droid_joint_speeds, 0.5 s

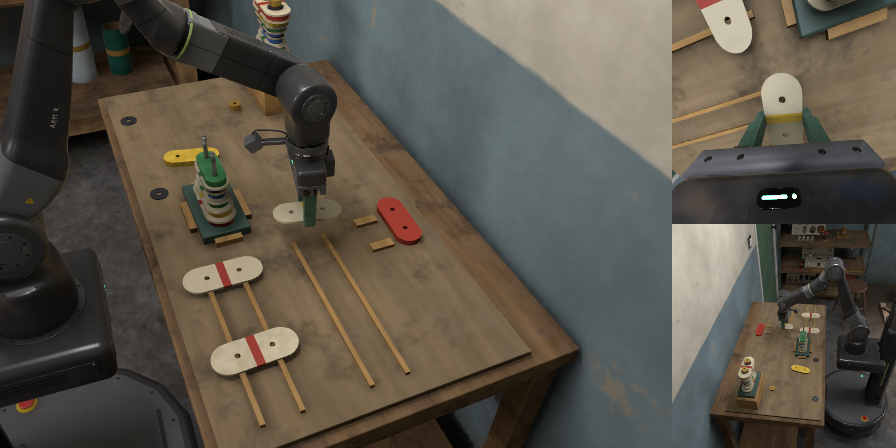R joints -4 33 88 0 59 14, 538 -34 89, 0 0 -100, 17 98 0, 51. Torso joints 372. Camera 250 -843 823, 29 69 -67, 93 -36 4

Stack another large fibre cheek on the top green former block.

[-0.26, -0.14, -0.10, 0.00, 0.24, 0.98, 0.66, 0.000]
